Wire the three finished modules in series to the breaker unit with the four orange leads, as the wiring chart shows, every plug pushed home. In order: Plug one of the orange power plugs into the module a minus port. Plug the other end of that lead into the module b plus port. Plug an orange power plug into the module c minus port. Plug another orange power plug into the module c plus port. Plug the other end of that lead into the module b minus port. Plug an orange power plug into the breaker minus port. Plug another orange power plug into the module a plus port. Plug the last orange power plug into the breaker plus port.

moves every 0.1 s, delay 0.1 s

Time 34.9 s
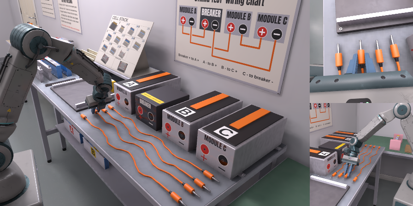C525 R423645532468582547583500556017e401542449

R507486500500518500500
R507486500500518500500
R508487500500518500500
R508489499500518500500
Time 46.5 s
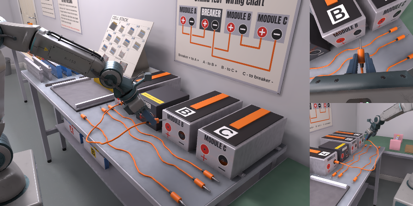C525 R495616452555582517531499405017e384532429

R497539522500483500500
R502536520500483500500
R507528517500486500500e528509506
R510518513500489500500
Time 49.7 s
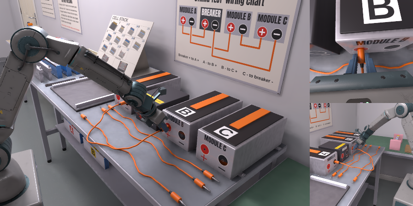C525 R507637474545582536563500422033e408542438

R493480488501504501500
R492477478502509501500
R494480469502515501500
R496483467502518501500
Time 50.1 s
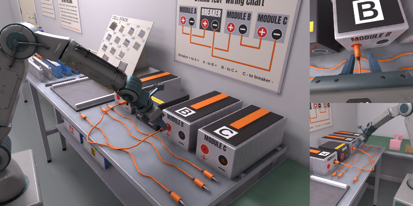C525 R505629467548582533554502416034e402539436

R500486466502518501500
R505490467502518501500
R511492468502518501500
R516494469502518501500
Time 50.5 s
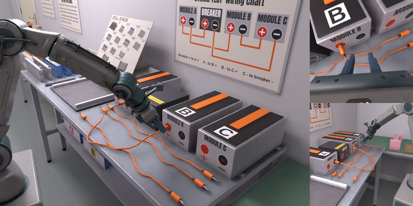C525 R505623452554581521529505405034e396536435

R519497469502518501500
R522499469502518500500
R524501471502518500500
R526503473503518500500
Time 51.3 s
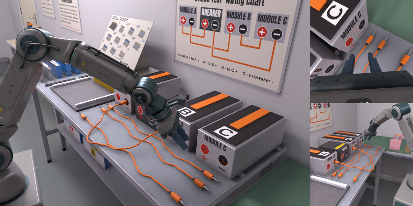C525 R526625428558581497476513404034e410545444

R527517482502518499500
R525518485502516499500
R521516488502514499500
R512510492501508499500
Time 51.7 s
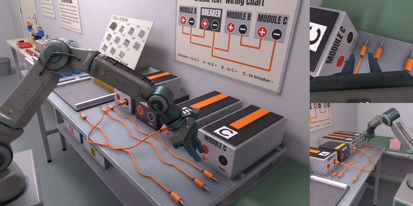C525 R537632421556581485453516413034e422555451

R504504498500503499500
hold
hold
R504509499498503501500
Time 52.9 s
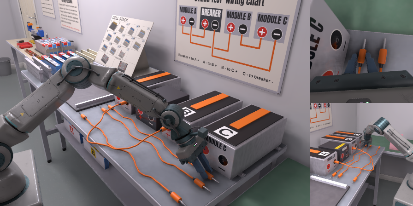C525 R542649419551581473440511421023e433571459

R498501499496500503500
hold
R499501499
hold
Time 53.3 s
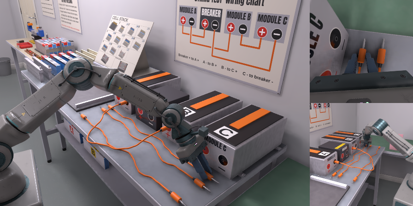C525 R542649418549582469440506420023e434574462

R500500500500500500477
hold
R500500500
hold
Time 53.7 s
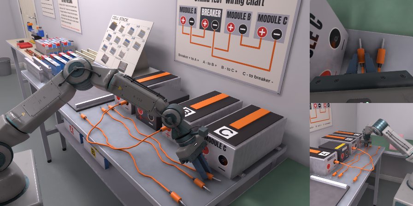C525 R542649418549582469440506420017e434574462

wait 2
R498491498500495500500
R497483497500490500500
R496482495500486501500
R496487495499483501500
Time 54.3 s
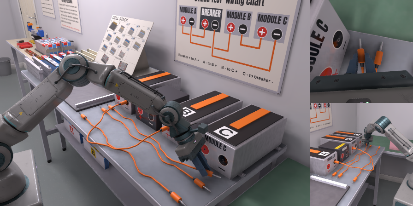C525 R541645418552581474448506415017e432569458

R495490494499482501500
R495489495500482500500
R496489495500482500500
R495489495499482501500
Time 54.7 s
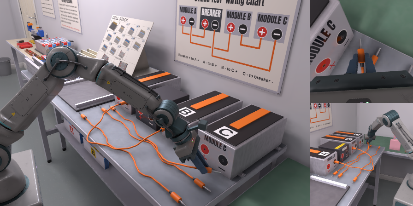C525 R539640416556582487472504404017e428559445

R495489495499482500500
R496490495500482500500e494489471
R496490494500482500500e496492472
R497492495499482501500
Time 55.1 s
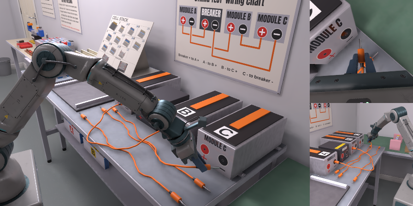C525 R537636413558582502499503400017e425552432

R497493493499482500500
R498495492500482500500
R500498492500482500500
R503502495500482500500
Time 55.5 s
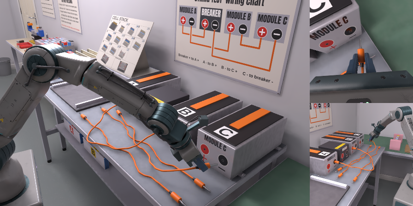C525 R536633410555582516525502403017e424551420

R505505499499482500500
R506505501499482499500
R507506504500482499500
R508506505500483500500
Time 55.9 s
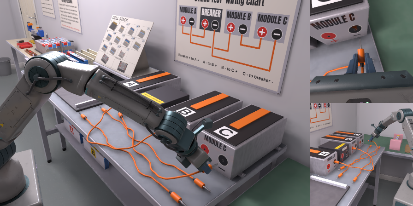C525 R538635410550582529550500413017e428555412

R505504504500489500500
hold
hold
hold
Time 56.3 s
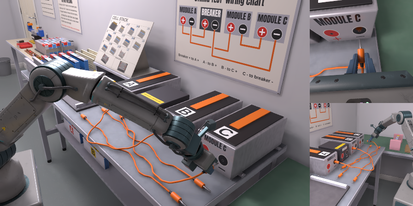C525 R540636411546581536561500421017e432559408

R506500504499500500500
R511500508499499500500
R511501509
R509500506
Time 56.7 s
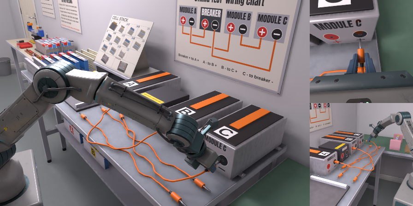C525 R543636414545582535562500421017e434561409

R508499506
R510500508
R511500509
R511500509
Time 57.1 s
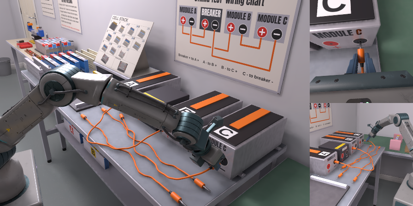C525 R547636416545582535562500421017e437563410

R513500511
R513500511
R513500511
R515501512
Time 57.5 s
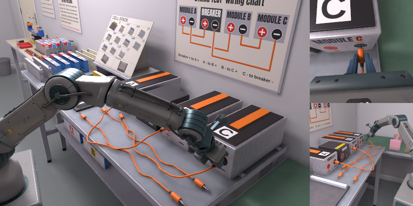C525 R549636418544583535562500422017e439567412

R510500508
R507500507
R505500505
R502500503
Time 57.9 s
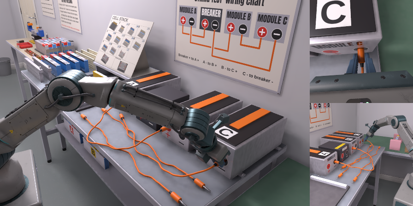C525 R551636419544583535562500421017e441568412

R501500501
R499500500
R499500500
hold
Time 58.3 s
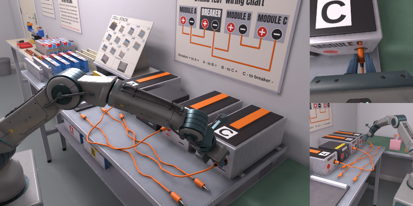C525 R551636420546582535561500421017e440567412

hold
R500500500500500500517
R500499500
R495490496500503500500
R490480492500506500500
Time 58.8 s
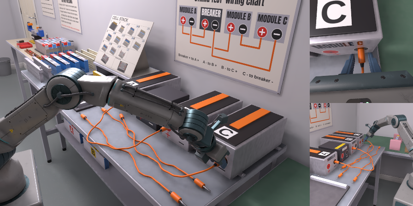C525 R550636420546582535561500421034e438565412

R485477491500511500500
R483483491500516500500
R482487490500519500500
R482488491500519500500
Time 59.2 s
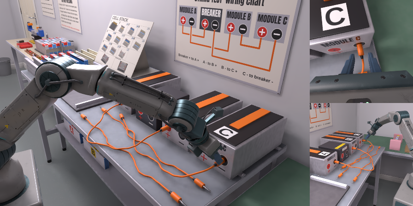C525 R545628416551582527548500412034e432558415

R482489491500519500500
R482491490500519500500
R481493489500519500500
R481495488499519501500
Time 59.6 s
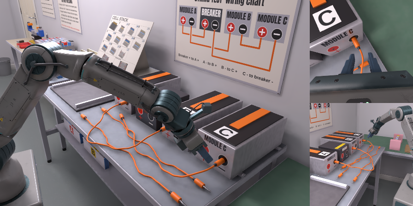C525 R537624412557582512521500402034e422549422

R481496488499519501500
R481497488500519500500
R481498487500519500500
R481499487500519500500
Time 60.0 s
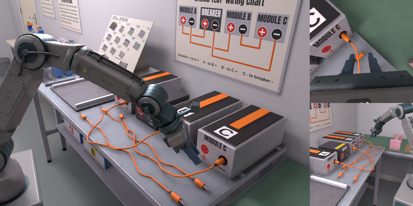C525 R529622406557582495492500400034e415545429

R481500489500519500500
R482502489499519500500
R483504490499518500500e497505528
R485507492500519500500e500507529
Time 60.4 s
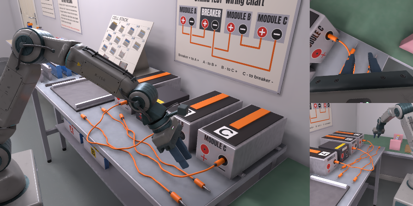C525 R521622401554582480465500406034e411544438

R487508494500519500500e503510528
R488511495500519500500
R490514497500519500500
R492515499500519500500
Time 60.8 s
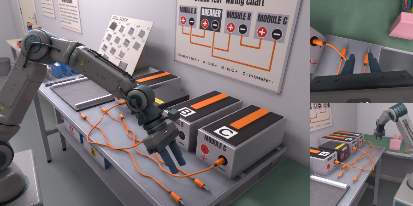C525 R515626398546582466440500420034e411547450

R494518501500519500500
R495519501500517500500
R497513501500511500500
hold
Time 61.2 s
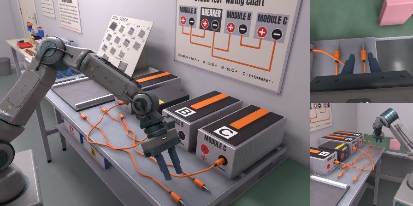C525 R512633398535582455421500439034e417557461

hold
hold
R502510496500498501500
R503520492500497501500
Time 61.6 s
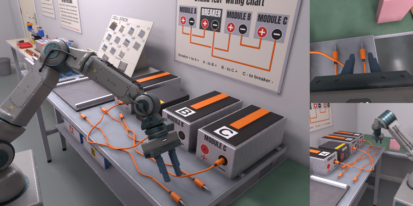C525 R511634398534582453419500442034e418558463

R504527490500496501500
R503528491500497500500
R502525495500498500500
R500519498
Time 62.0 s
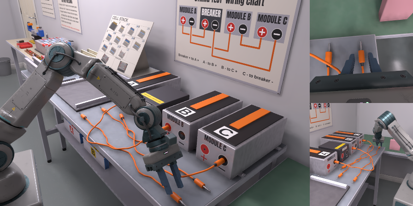C525 R513645395535582455421499438034e423560460

R499510500
hold
hold
R500500500500500500466
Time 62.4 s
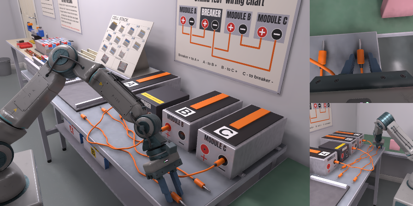C525 R513650394535582455422499438034e424562459

hold
hold
hold
hold
hold
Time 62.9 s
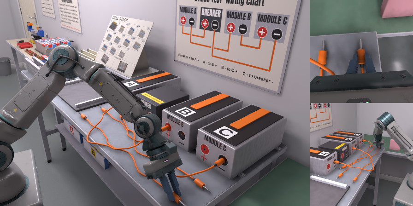C525 R513650394535582455422499438016e425562459

R502490503500495500500
R504482506500490500500
R505481507500486500500
R507485508500483500500
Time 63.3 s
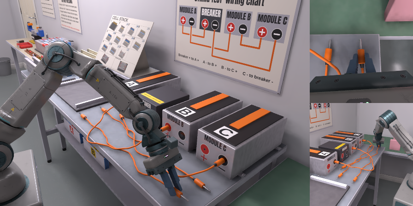C525 R514644396541582460430499428016e421556455

R507486509500482500500
R507486509500482500500
R507487510500482500500
R507488511501482500500
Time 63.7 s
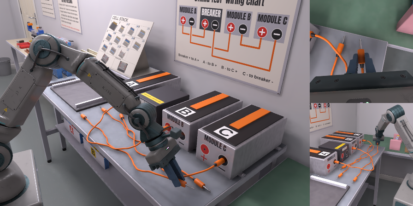C525 R517639400549582470449499414016e417550447

R506490511501482500500
R506491512500482500500
R505492513500481500500
R505494514501481500500
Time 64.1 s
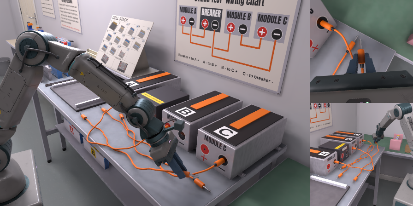C525 R520635405555582484474499403016e414545435

R505495514501482500500
R505497516500482500500
R504498517500482500500
R503499517501482500500
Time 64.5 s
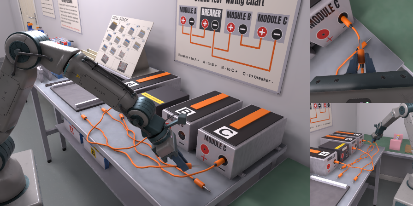C525 R522633412557582500501499400016e412543425

R503500517501482500500
R503501517500482500500
R504502517500481500500
R504502517501481500500
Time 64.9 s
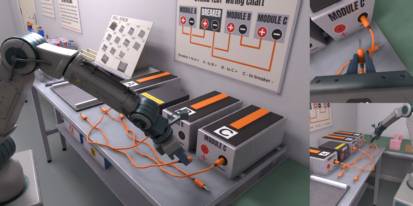C525 R523633419555582516528499404016e413543417

R506503515501482500500
R507505514500482500500
R509506513500482500500
R509507511500484500500e516513492
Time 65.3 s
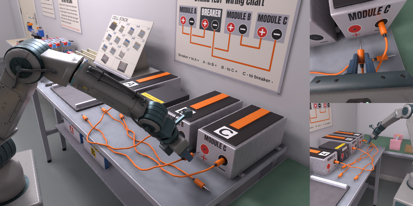C525 R526634425549582530553500415016e418547411

R506505506500490500500e511508496
Re504503499
hold
hold
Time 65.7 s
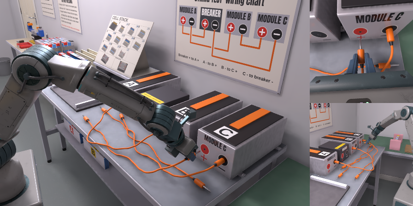C525 R528636428545582536563500422016e422550408

hold
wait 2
R505500504
R509501507500501500500
R510502508
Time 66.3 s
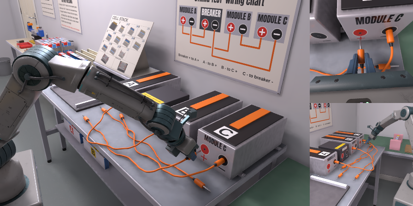C525 R530636429545582536563500422016e424551409

R508500507
R509499507
R509500507
R511500508
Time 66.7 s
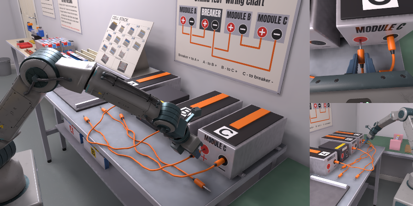C525 R533636431545582536562500422016e426553411

R511500510
R512500511
R513500511
R513499511
